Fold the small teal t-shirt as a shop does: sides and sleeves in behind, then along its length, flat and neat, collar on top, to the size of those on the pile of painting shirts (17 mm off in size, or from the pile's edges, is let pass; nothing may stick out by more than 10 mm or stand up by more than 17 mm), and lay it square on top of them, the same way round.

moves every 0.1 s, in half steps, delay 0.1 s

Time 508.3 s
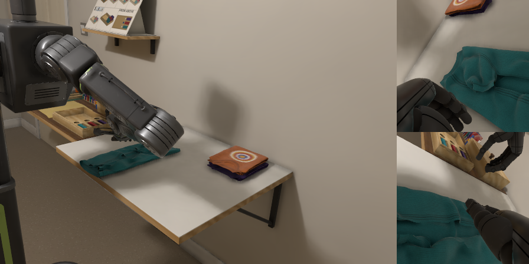C521 R440634523499600507486493599025t546587562i522621582m504628586r485622581l466603571e484576435 L421620576483598494406482469022t513478605i517443606m503444605r489443602l477441592e343554609

R472542477521478506500
R474542479521478506500
R475542480519476505500
R478542483519478507500
R480540484517478506500
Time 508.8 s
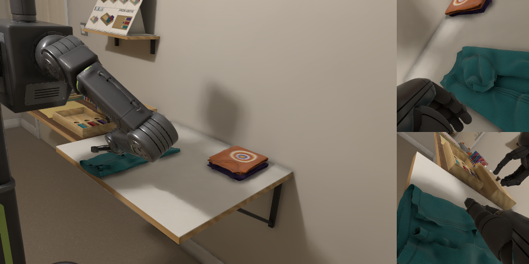C521 R435642519494598520472479594025t547587562i522621582m504628586r485622581l466603571e481576430 L421620576483598494406482469022t513478605i517443606m503444605r489443602l477441592e343554609

R482540487517480506500
R485536490515480506500
R486534491513482505500
R488530491511484506500
R488528491511486506500
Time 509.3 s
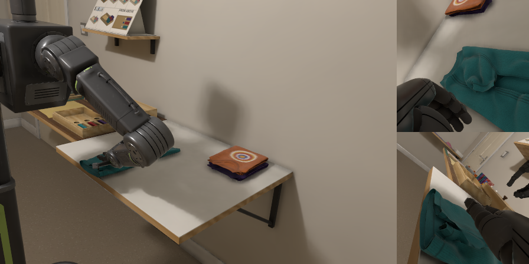C521 R432650517487595530461468586025t547587562i522621582m504628586r485622581l466603571e479579429 L421620576483598494406482469022t513478605i517443606m503444605r489443602l477441592e343554609

R491524495
R495520496
R497520497
R499522497
R498524499
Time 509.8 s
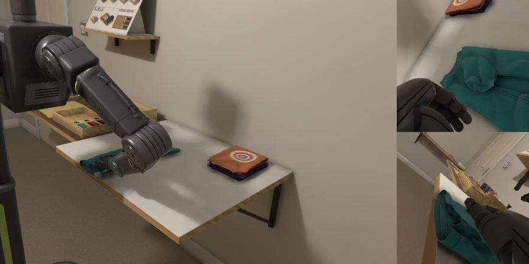C521 R430654517482593533456462582025t547587562i522621582m504628586r485622581l466603571e478581429 L421620576483598494406482469022t513478605i517443606m503444605r489443602l477441592e343554609

R498526499
R498526499
R498526499
R498524499
R498520499
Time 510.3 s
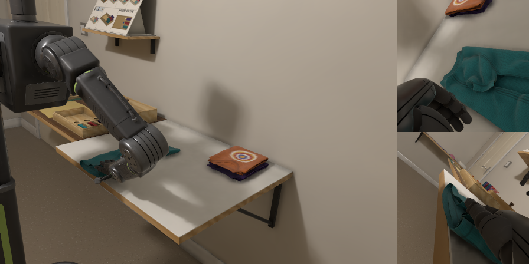C521 R430659517482593533456462582025t547587562i522621582m504628586r485622581l466603571e476584430 L421620576483598494406482469022t513478605i517443606m503444605r489443602l477441592e343554609

hold
hold
hold
hold
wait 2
R498488499
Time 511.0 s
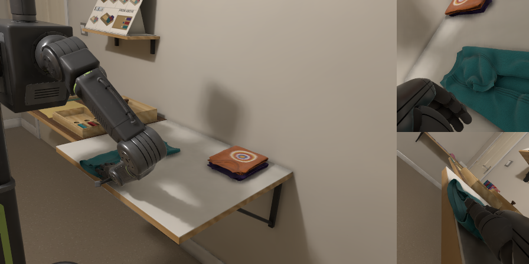C521 R430662517482593533456463582025t547587562i522621582m504628586r485622581l466603571e475586431 L421620576483598494406482469022t513478605i517443606m503444605r489443602l477441592e343554609

R498476499
R498462499
R499456497
R499454497
R502458501
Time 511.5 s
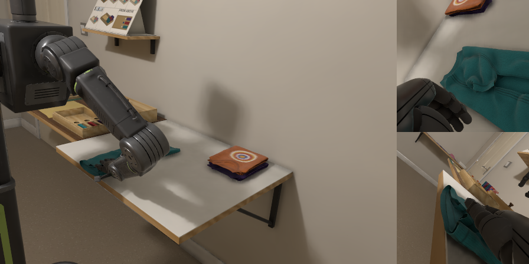C521 R430657517482593533456463582025t547587562i522621582m504628586r485622581l466603571e476583430 L421620576483598494406482469022t513478605i517443606m503444605r489443602l477441592e343554609

R508468512500502500500
R520476527500504500500
R529484543500508500500
R537488555500510500500
R541496560500510500500
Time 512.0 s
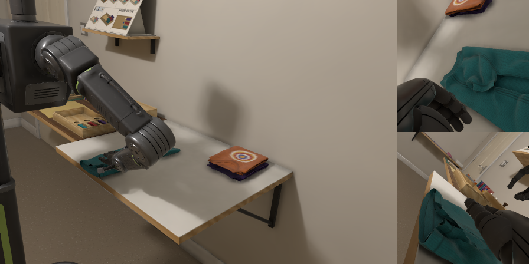C521 R434651521483593533459463583025t547587562i522621582m504628586r485622581l466603571e480580431 L421620576483598494406482469022t513478605i517443606m503444605r489443602l477441592e343554609

R543500561501510498500
R542504559501510498500
R535508549501510498500
R524514533
R513520518
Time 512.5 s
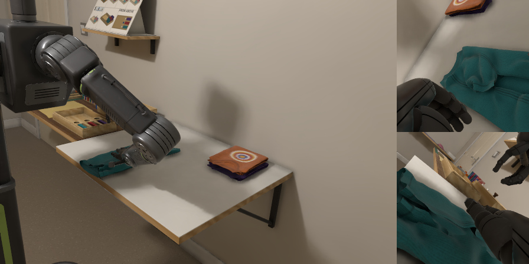C521 R442652532486593534464463586025t547587562i522621582m504628586r485622581l466603571e482581439 L421620576483598494406482469022t513478605i517443606m503444605r489443602l477441592e343554609

R506526507
R499532502
R498536499
R499536497
R499534497
